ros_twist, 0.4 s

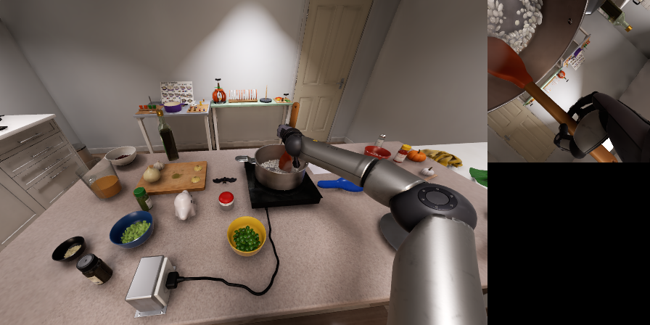R 734 -270 1180, 67 -72 -18, 73 68 -1, 7, tips 15 25 91, 15 52 91, 5 38 53, -8 37 47. Base. Head -6 35. Camera 139 -11 1465, 81 -8 -58, -10 -99 0

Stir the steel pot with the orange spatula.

twist: {linear: {x: -0.053, y: 0.035, z: 0.000}, angular: {x: 0.00, y: 0.00, z: 0.00}}
gripper: {position: 0.000}
thumb: {thumb_x: 0.000, thumb_y: 0.000, thumb_z: 0.000}
index: {index_x: 0.000, index_y: 0.000, index_z: 0.000}
middle: {middle_x: 0.000, middle_y: 0.000, middle_z: 0.000}
ring: {ring_x: 0.000, ring_y: 0.000, ring_z: 0.000}
cmd_vel: {linear: {x: 0.000, y: 0.000}, angular: {z: 0.000}}
head: {pan: 0.00, tilt: 0.00}
